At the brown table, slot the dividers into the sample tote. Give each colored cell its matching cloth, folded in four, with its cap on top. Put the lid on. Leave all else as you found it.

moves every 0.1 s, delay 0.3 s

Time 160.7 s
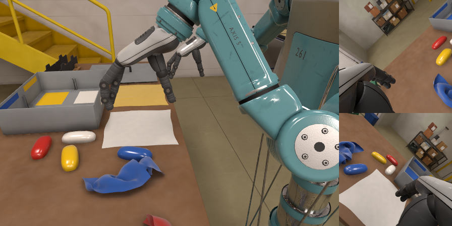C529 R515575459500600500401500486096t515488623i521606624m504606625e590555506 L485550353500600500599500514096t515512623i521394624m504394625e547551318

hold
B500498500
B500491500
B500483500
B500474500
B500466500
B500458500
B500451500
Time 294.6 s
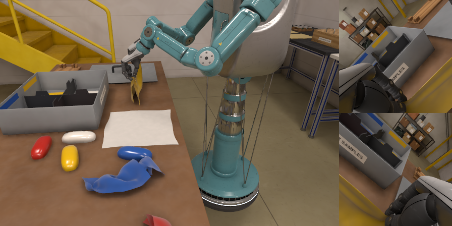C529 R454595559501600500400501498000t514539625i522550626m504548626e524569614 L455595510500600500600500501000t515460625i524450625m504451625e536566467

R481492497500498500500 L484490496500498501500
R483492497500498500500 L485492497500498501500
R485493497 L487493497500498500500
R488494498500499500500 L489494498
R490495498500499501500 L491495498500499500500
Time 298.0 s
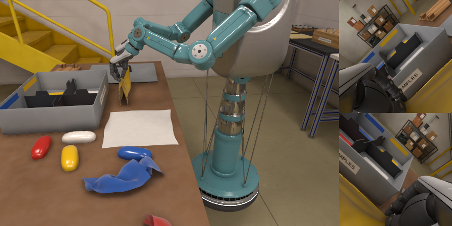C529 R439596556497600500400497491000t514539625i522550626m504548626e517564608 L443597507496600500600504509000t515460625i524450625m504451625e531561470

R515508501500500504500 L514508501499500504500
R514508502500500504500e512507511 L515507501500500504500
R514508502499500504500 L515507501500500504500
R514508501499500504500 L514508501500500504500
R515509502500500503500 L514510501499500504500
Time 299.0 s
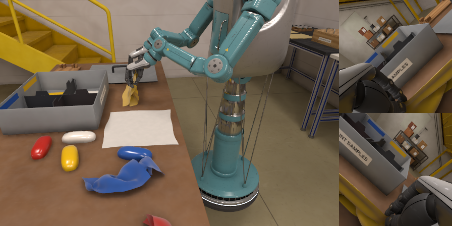C529 R453605558483599498402483491000t514539625i522550626m504548626e531573618 L458605509482598498598518508000t515460625i524450625m504451625e546572464

R513510502499500504500 L513510502499500504500
R513510502500500504500 L513510502499500504500
R514510501500500504500 L513510501500500504500
R514511501500500504500 L513510501500500504500
R513510501499500504500 L513511501500500504500
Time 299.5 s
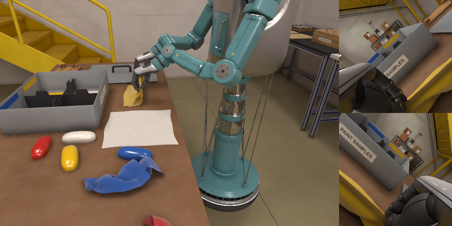C529 R460610558476597497403476491000t514539625i522550626m504548626e539577621 L464610509475597498597525508000t515460625i524450625m504451625e554576463

R513510502499500504500 L513510501499500504500e513504496
R513510502500500504500 L513510501499500504500
R513511501500500504500 L513510501500500504500
R513510501500500504500e513501505 L513510501500500504500
R512509502500500504500e511501505 L512510501499500504500
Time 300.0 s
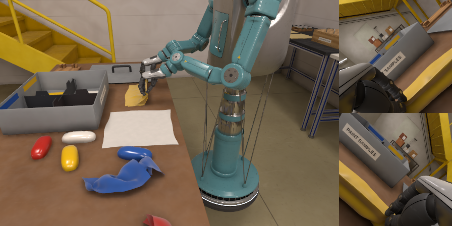C529 R467615559469595497405469491000t514539625i522550625m504548626e547579623 L471615510468595497595532508000t515460625i524450625m504451625e562579462

R510508502500500504500 L511509501499500503500
R509508501500500503500 L509507501500500503500
R507506501500500502500 L507505500
R506504501 L505504500500500502500
R504503501500500501500 L503503500
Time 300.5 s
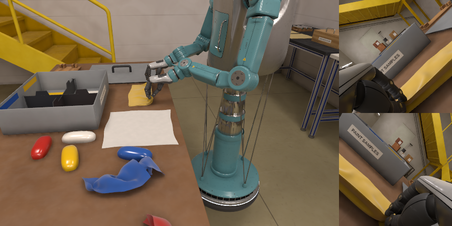C529 R473620559462593497408462491000t514539625i522550625m504548626e554581625 L477620510462592496592538508000t515460625i524450625m504451625e570581461

L502502500
hold
hold
hold
Rt503519493i498491496m501495497 Lt502483493i496510496m501503498
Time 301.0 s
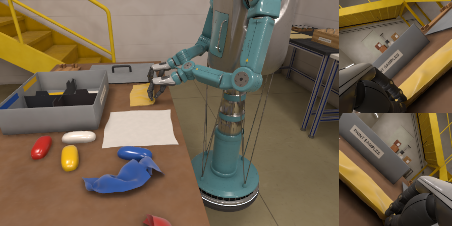C529 R476622560460592496409460491000t514539625i522550625m504548626e557581625 L479622511459591497591541508000t515460625i524450625m504451625e573581461

Rt502505497i499505500m500507499 Lt501497497i497499499m500493500
Rt501489499i500517500m500515500 Lt500513500i498485501m500484501
Rt501482500i499519500m500518500 Lt500518500i500480500m500480501
Rt500481500i499517499m500515500 Lt500519501i499480500m500484501
Rt500490500i500508500m500510500 Lt500510500i499490499m500492500
Ri500503500 Lt500503500
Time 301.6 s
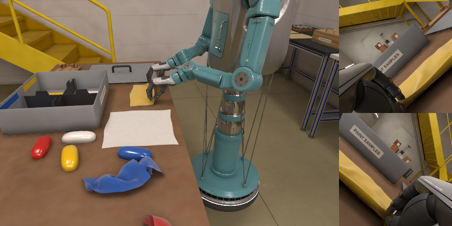C529 R475622560460592497409460492008t515536624i522560626m504558625e557581625 L479622510459591497591541508008t515465624i522442626m504440625e573581461

hold
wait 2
R501500500
R502500500 L502500501
R504500501 L504500501
R505500501 L506499501
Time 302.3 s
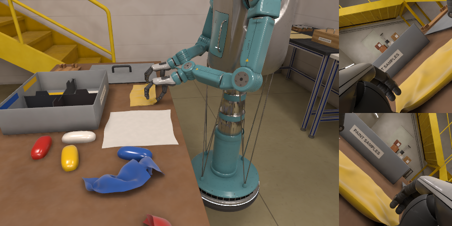C529 R475622560460592497409460491035t515522624i521572625m504571625e557581625 L479622510459591497591541508035t515478624i521428625m504429625e573581461

R507499501 L507498500
R508497501 L508498501
R507497501 L507498501
hold
hold
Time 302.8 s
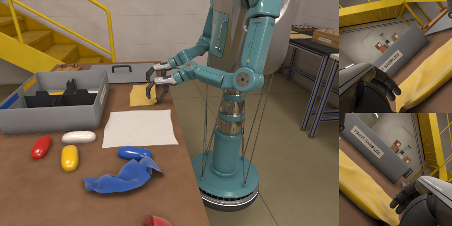C529 R478622560460592496409460491035t515522624i521572625m504571625e559581626 L482622511459591497591541508035t515478624i521428625m504429625e574581461

hold
R502494500t500494500i500506500m500506500 L501498500
R504487500500500498500t500492500i500509500m500509500 L501495501
R505479500500500496500 L502492501500500499500
R505475500500499495500t500496500 L503490501500500498500
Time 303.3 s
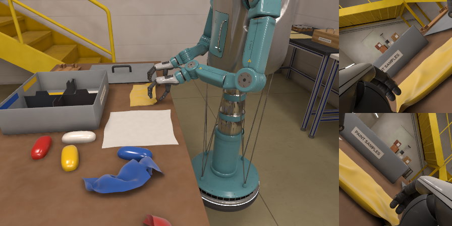C529 R479621560460592497409460491035t515522624i521572625m504571625e560581627 L483621511459591497591541508035t515478624i521428625m504429625e576582461

R502477497501496495500i500501500e487495506 L503487500500500497500
R499482494502492494500e480494506 L504485500500500497500
R495487491503488494500 L504485499500500497500
R493491490504486494500 L504485498500500497500
R491493489504485493500 L503485496500500497500
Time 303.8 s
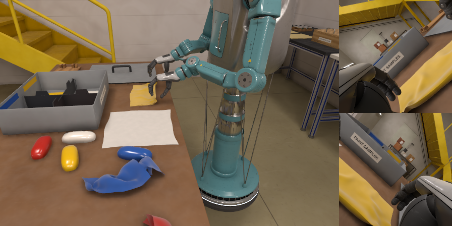C529 R482611560466594496407466489051t515514624i521580625m504580625e557580629 L485617511462592497592538508035t515478624i521428625m504429625e575581460

R491494489503485493500 L503487494500501496500e494495490
R491494489503485493500 L503489492500502496500
R491493489503485494500 L503489490500502496500
R491493488503485494500 L502489488500502496500
R491494488503485494500 L502489488500502496500
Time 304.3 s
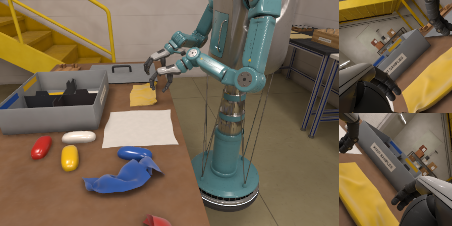C529 R479606555478597495409478465052t515513624i521580625m504580625e544576631 L487609510467594497594533507035t515478624i521428625m504429625e574580457

R491494488503486493500 L502490487500502496500
R491494488503486493500 L502490486500503496500
R491494489502485494500 L502490486500503496500
R492495489502485494500 L502490487500502496500
R493498490502485496500 L502490487500502495500
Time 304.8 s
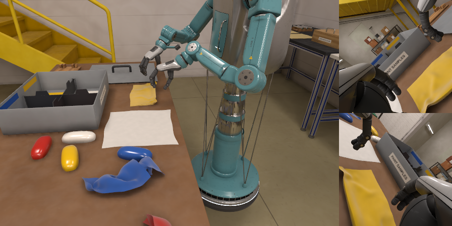C529 R474603549491600497420491441052t515513624i521580625m504580625e531569629 L489604504474596498596526503035t515478624i521428625m504429625e572577450

R493500491501484498500 L502490487500502495500
R494503492500484499500 L502490486500502496500
R495504493500484500500 L502491487500503496500
R495505494500484500500 L502490486500503496500
R495505493500484500500 L502490487500502496500
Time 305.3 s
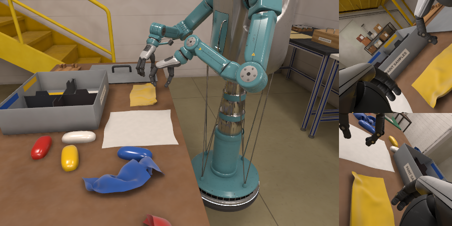C529 R471602543499600500439499421052t515513624i521580625m504580625e520563625 L490598497481598499598519499035t515478624i521428625m504429625e570572443

R495505493500484500500 L502490487500502496500
R495505493501484500500 L502491487500502495500
R494505493501484500500 L502490486500503495500
R495505492500483500500 L502490487500503496500
R496505493500483500500 L502490487500502496500
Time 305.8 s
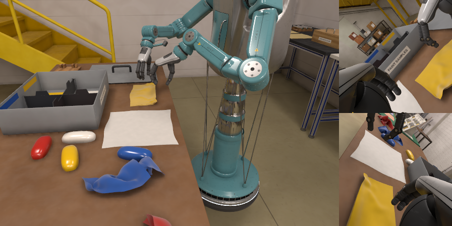C529 R468604540500600500465500406052t515513624i521580625m504580625e515559622 L491593490488599500599512495035t515478624i521428625m504429625e569567436

R495505493500484500500 L502490487500502496500
R495505494500486500500 L502491488500502496500
R496504495500489500500 L501493490500502497500e498488490
R498503496501492500500 L501495493500501498500
R498501497501494500500 L501497495500501498500
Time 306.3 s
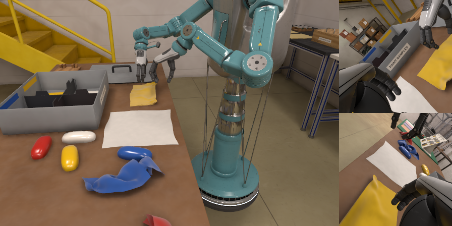C529 R465607536500600501494501400052t515513624i521580625m504580625e510556613 L493588483496600500599504490035t515478624i521428625m504429625e568561430

hold
hold
hold
R501503501
R501507501
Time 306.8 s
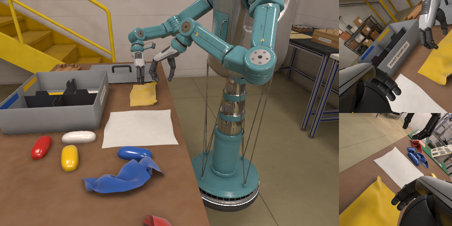C529 R464608534500600501508501400052t515513624i521580625m504580625e508554608 L493586479500600500599500488035t515478624i521428625m504429625e568557427

R502510501
R503512501
R503515501500500501500
R503518501
R502520501
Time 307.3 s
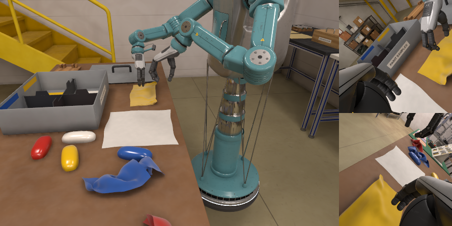C529 R464611534500600501508501400052t515513624i521580625m504580625e509555608 L493586479500600500599500488035t515478624i521428625m504429625e568557427

R501520501
R500517500
R500514499
R500511500
R500507500
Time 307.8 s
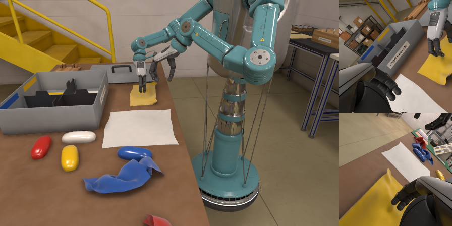C529 R465621535499600501508501400052t515513624i521580625m504580625e511558606 L493586479500600500599500488035t515478624i521428625m504429625e568557427

R500504500
hold
hold
hold
hold
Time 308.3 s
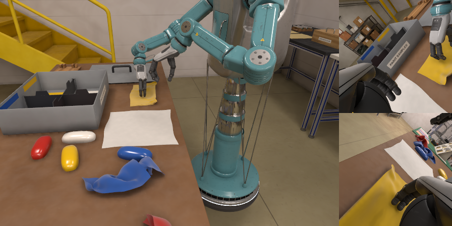C529 R465625535499600501508501400052t515513624i521580625m504580625e512559604 L493586479500600500599500488035t515478624i521428625m504429625e568557427

R500501500
R500502500
R500503500
R500504500
hold
R500503501
hold
Rm501501501
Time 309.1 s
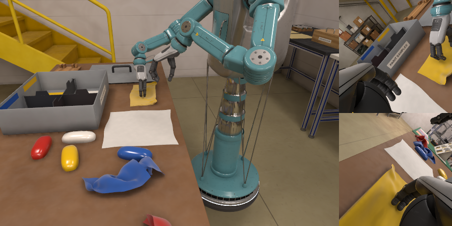C529 R465625535499600501508501400051t515513624i521580625m504580625e512559603 L493586480500600500599500488035t515478624i521428625m504429625e568557427

Ri500502500m501502501
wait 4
Rt500505500i500495500m500496500
hold
Rt500505500m500495500
Rt500504500i500495500m500495500
Rt500504500m500495500
Rt500504500i500495500m500496500
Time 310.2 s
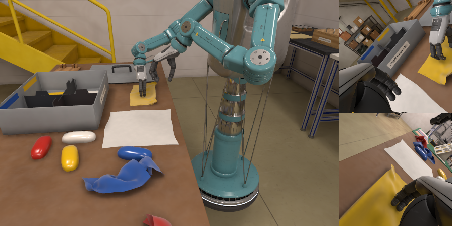C529 R465625534499600500508501400045t515517624i521577625m505577625e512559603 L493586479500600500599500488035t515478624i521428625m504429625e568557427

R500504501t500504500i500496500m500496500
Rt500504500i500496500m499496500
Rt500504500i500496500m499496500
R500503502t500505500i500496500m500496500
Rt500505500i500496500m500496500
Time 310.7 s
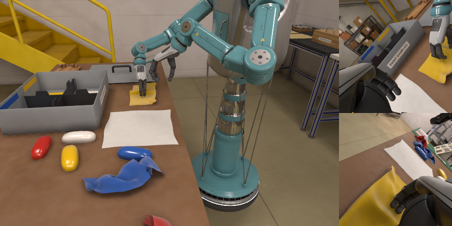C529 R465625534499600501508501400035t515521624i521572625m505570625e512559603 L493586479500600500599500488035t515478624i521428625m504429625e568557427

Rt500505500i500495500m500496500
Rt500505500m500495500
Rt500505500i500495500m500495500
Rt500505500i500495500m500495500
Rt500506500i500495500m500495500
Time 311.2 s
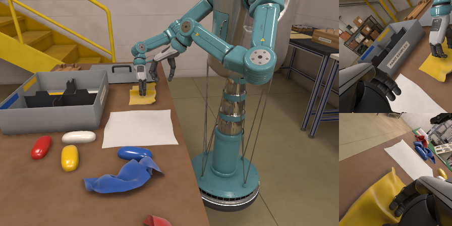C529 R465625534499600501508501400024t515526625i521567625m504564625e512559603 L493586479500600500599500488035t515478624i521428625m504429625e568557427

Rt500506500i500495500m500495500
Rt500507500i500494500m500495500
Rt500507499i500494500m500495500
Rt500507499i500494500m500495500
Rt500507499i500493499m500495500
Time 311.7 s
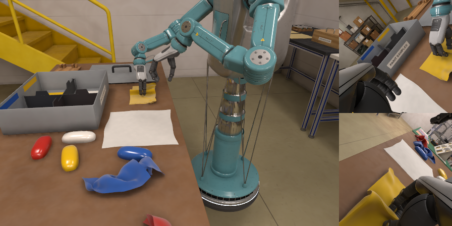C529 R465625534499600501508501400012t515532625i521561626m504556625e512559603 L493586480500600500599500488035t515478624i521428625m504429625e568557427

R501503502i500493500m500495500
Rt500506500i500493499m500495500
Rt501508497i500494498m500497498
Rt501517494i499489495m501493496
Rt502523491i498485494m501491496
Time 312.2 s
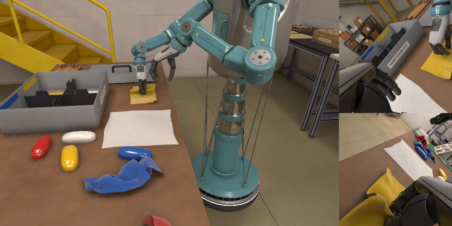C529 R465625534499600501508501400000t515537625i521554626m504550626e512559603 L493586479500600500599500488035t515478624i521428625m504429625e568557427

hold
Rm501492496
hold
hold
hold
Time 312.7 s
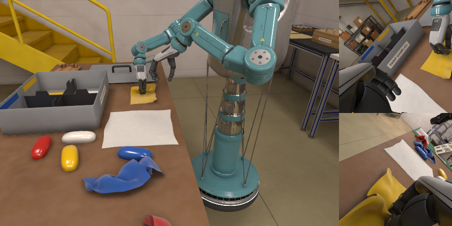C529 R465625535499600501508501400000t515538625i520551626m504548626e512559603 L493586480500600500599500488035t515478624i521428625m504429625e568557427

hold
R500501501
R500500501
R500499501
R500497500
R500495500
R500492500
R500491500
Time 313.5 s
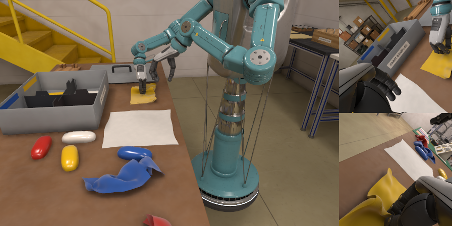C529 R465625535499600501508502400000t515538625i520551626m504549626e512559604 L493586479500600500599500488035t515478624i521428625m504429625e568557427

R500489500
R500489500
R500488500
R500488500
R500489500
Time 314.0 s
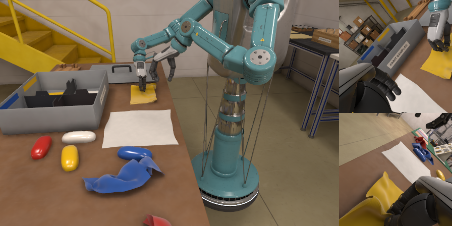C529 R465620535499600501508501400000t515538625i520551626m504549626e511558605 L493586479500600500599500488035t515478624i521428625m504429625e568557427

R500491500
R500492500
R499494500
hold
hold
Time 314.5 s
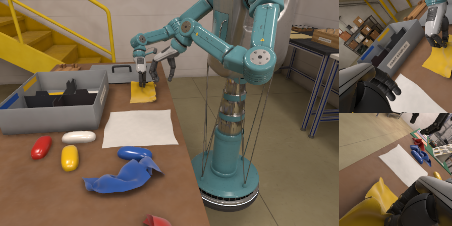C529 R466614535499600501508501400000t515538625i520551626m504549626e511557607 L493586479500600500599500488035t515478624i521428625m504429625e568557427

hold
R501500500
hold
R500499500
R500497500
R500494500
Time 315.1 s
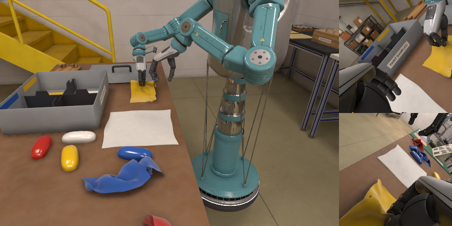C529 R465613535499600501508501400000t515538625i520551626m504549626e510557608 L493586479500600500599500488035t515478624i521428625m504429625e568557427

R500493500
R500490500
R500488500
R500485500
R500483500
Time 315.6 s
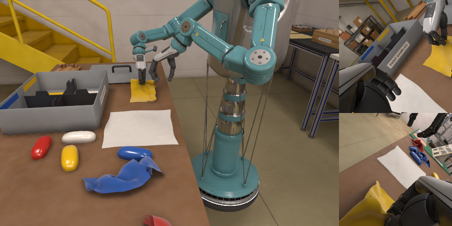C529 R465611535499600501508501400000t515538625i520551626m504549626e510556608 L493586479500600500599500488035t515478624i521428625m504429625e568557427

R499482500
R500481500
R500481500
R500481500
R500482500
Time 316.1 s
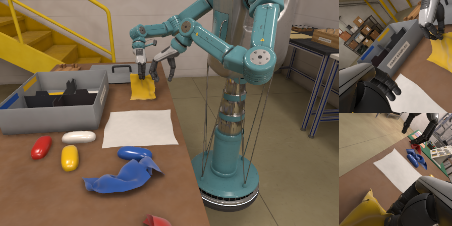C529 R465603535499600501508501400000t515538625i520551626m504549626e508554610 L493586479500600500599500488035t515478624i521428625m504429625e568557427

R500482500
R500482500
R500481500
R500482500
R500484500
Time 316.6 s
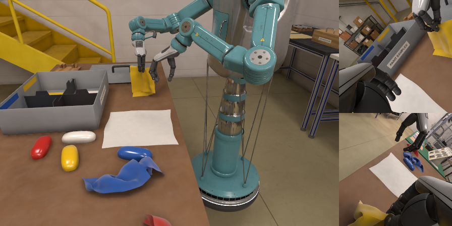C529 R465594535499600501508501400000t515538625i520551626m504549626e507551612 L493586479500600500599500488035t515478624i521428625m504429625e568557427

R499487500
R500489500
R500492500
R500494500
R500496499
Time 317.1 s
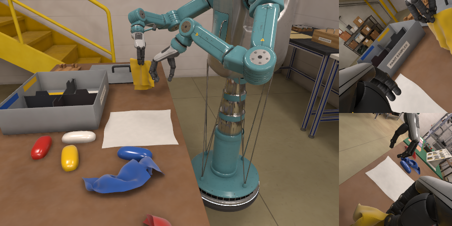C529 R465585535499600501508501400000t515538625i520551626m504549626e505548612 L493586479500600500599500488035t515478624i521428625m504429625e568557427

hold
hold
hold
hold
hold
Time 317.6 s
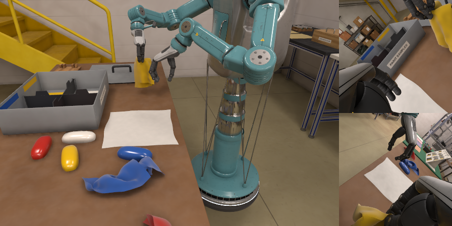C529 R465582535499600501508501400000t515538625i520551626m504549626e504547612 L493586479500600500599500488035t515478624i521428625m504429625e568557427

hold
hold
hold
hold
hold
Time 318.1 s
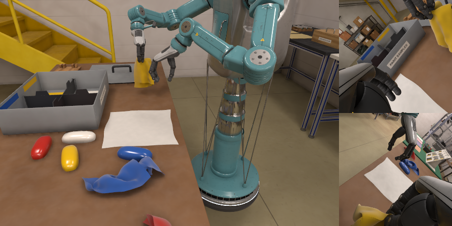C529 R465582535499600501508501400000t515538625i520551626m504549626e504547612 L493586479500600500599500488035t515478624i521428625m504429625e568557427

hold
R499498501500502500500
R497496501500504500500
R495493501500505500500
R494490501500506500500
R493488501499508500500
